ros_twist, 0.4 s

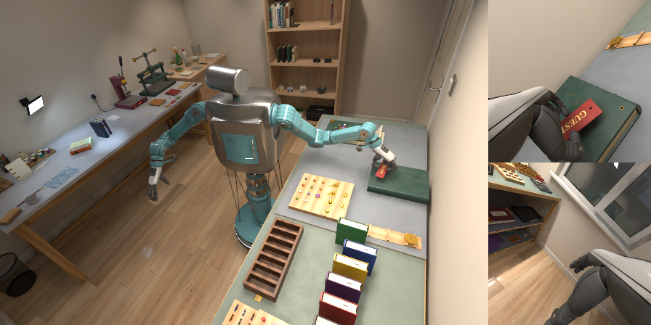R 464 -326 128, 0 0 -100, 100 0 0, 96, tips 15 -12 123, 21 106 124, 4 106 125. L 20 717 82, 1 4 -100, -29 -96 -4, 20, tips 17 -22 107, 17 -70 108, 6 -45 63. Base. Camera 1103 554 1014, -67 -38 -63, -37 92 -15

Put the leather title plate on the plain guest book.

right_twist: {linear: {x: 0.000, y: 0.000, z: 0.000}, angular: {x: 0.00, y: 0.00, z: 0.00}}
right_gripper: {position: 0.096}
right_thumb: {thumb_x: 0.000, thumb_y: 0.000, thumb_z: 0.000}
right_index: {index_x: 0.000, index_y: 0.000, index_z: 0.000}
right_middle: {middle_x: 0.000, middle_y: 0.000, middle_z: 0.000}
left_twist: {linear: {x: -0.023, y: 0.002, z: -0.021}, angular: {x: 0.00, y: -0.01, z: 0.37}}
left_gripper: {position: 0.005}
left_thumb: {thumb_x: 0.000, thumb_y: 0.000, thumb_z: 0.000}
left_index: {index_x: 0.000, index_y: 0.000, index_z: 0.000}
left_middle: {middle_x: 0.000, middle_y: 0.000, middle_z: 0.000}
cmd_vel: {linear: {x: 0.000, y: 0.000}, angular: {z: 0.000}}
